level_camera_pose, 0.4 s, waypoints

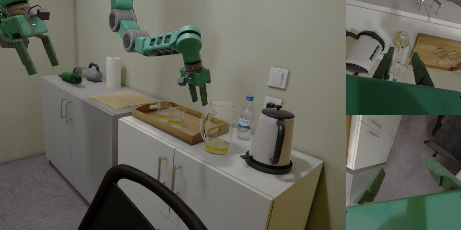R -369 140 795, 33 94 3, -14 8 -99, 104. L 124 271 989, 27 94 21, -61 1 79, 44. Base. Camera 499, 2 31 95, 100 -7 0
R408535449533594503486508401104 L531568497527594521439501579044 B500500500

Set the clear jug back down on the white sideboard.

L530558497527594521438500579044
